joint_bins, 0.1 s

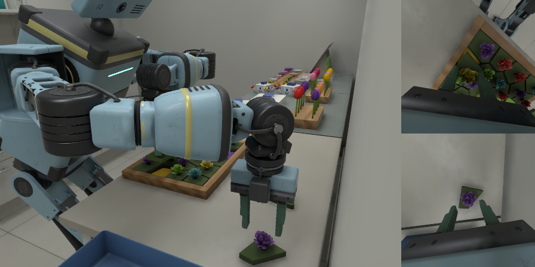R joints 117 47 -91 68 89 -86 -56, 616 -391 72, 0 0 -100, 98 -21 0, 52. L joints 117 -7 -89 102 -92 92 -64, 323 -119 101, -1 0 -100, -11 99 0, 43. Torso joints 365. Base. Camera 605 -857 432, -20 92 -35, 98 20 -4

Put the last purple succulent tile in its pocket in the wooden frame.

125 127 128 126 127 131 127 114 125 128 124 128 125 125 128 94 128 128 128 128
